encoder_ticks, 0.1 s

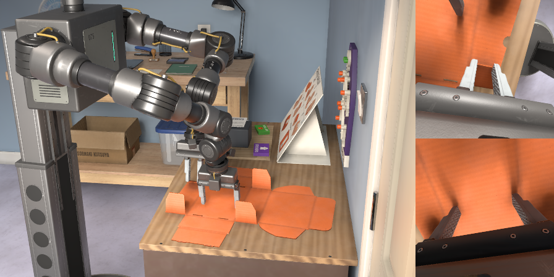R joints 81 14 -117 82 -49 0 69, 527 -84 16, 0 21 -98, 100 -1 0, 96. L joints 80 6 -112 100 -58 -14 91, 416 3 43, 0 -17 -98, -100 2 0, 28. Torso joints 820. Base. Camera 902 -1485 785, -26 90 -36, 96 27 -2
2969,2204,717,2978,1491,2043,2836,96,2962,2111,771,3187,1383,1894,3078,28,820,0,0,2048

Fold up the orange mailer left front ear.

2954,2200,712,2959,1502,2044,2826,96,2975,2090,750,3176,1358,1907,3106,68,820,0,0,2048
